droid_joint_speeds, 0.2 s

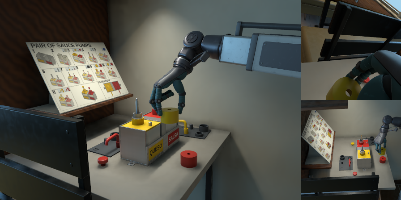R joints 17 97 62 36 -83 -50, 619 -44 201, -12 16 -98, 80 61 0, 46, tips 16 16 122, 24 78 123, 6 76 123, -8 28 66, -17 31 58. Torso joints 705. Base. Camera 385 603 388, 40 -89 -22, -91 -41 -3

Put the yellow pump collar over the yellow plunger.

[0.07, 0.18, 0.249, 0.01, -0.19, 0.05, 0.66, 0.000, 0.000, 0.000, 0.000, 0.000, 0.000, 0.000, 0.000, 0.000, 0.001, 0.006, -0.003, 0.003, 0.003, -0.007, 0.000, 0.000, 0.000, 0.00]
